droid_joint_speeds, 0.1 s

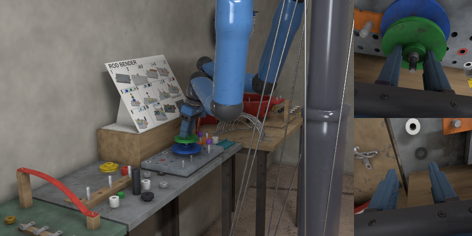R joints 10 12 94 0 -106 -16, 502 -288 131, 0 0 -100, -10 99 0, 48. L joints -41 4 99 -12 -92 45, 429 -29 109, 28 3 -96, -10 100 0, 35. Torso joints 783. Base. Camera -472 1233 546, 58 -78 -23, -80 -59 -2

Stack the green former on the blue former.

[0.00, -0.01, 0.01, 0.00, 0.00, 0.00, 0.49, -0.01, -0.02, -0.13, 0.00, 0.15, 0.04, 1.00, 0.000, 0.000, 0.000, 0.00]
